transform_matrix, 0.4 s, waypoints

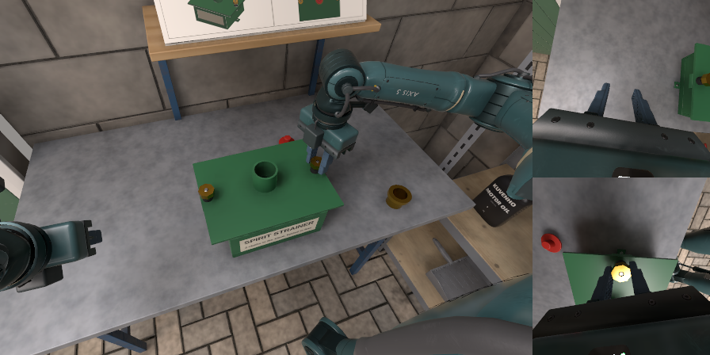R 380 -299 117, 0 0 -100, -98 19 0, 29. L 540 131 153, 45 -29 -85, -53 -85 0, 40. Base. Camera 205 77 552, 41 -48 -78, -74 -68 3
right matrix: -0.194 -0.981 0.004 0.380 -0.981 0.194 0.002 -0.299 -0.003 -0.003 -1.000 0.117; gripper: 0.029
left matrix: 0.716 -0.534 0.450 0.540 -0.449 -0.846 -0.289 0.131 0.534 0.005 -0.845 0.153; gripper: 0.040
base: 0.000 0.000 0.000

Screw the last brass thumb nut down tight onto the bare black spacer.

right matrix: -0.192 -0.981 0.004 0.380 -0.981 0.192 0.003 -0.299 -0.004 -0.004 -1.000 0.117; gripper: 0.045
left matrix: 0.716 -0.534 0.450 0.540 -0.449 -0.846 -0.288 0.131 0.535 0.005 -0.845 0.154
